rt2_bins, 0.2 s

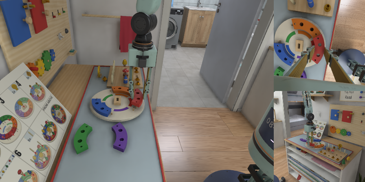R 594 -313 79, 0 0 -100, -100 0 0, 44. Base. Camera 669 435 557, -7 -85 -52, -100 5 6

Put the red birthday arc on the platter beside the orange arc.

0 128 128 127 128 128 128 204 128 128 128
